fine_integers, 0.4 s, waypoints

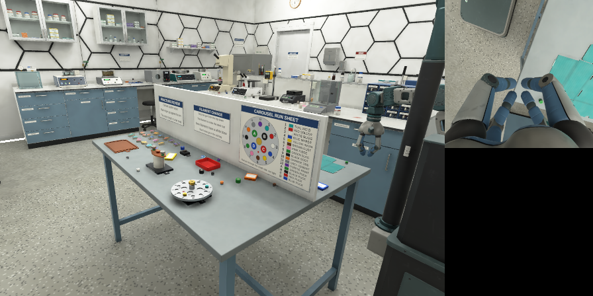R 345 434 980, -1 -1 -100, 42 91 -1, 20, tips 0 -20 157, 20 0 157, 0 20 157, -20 0 157. Base. Camera -965 -59 1407, 59 74 -33, 78 -62 2
34539,43380,97967,-6822,-30632,149,2042,0,-1981,15690,1979,0,15732,0,1962,15722,-1954,0,15719,0,0,0

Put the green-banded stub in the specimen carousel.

44356,55731,93293,-6830,-30699,-17,2046,0,-1985,15687,1990,0,15729,0,1914,15717,-1935,0,15711,3,0,2
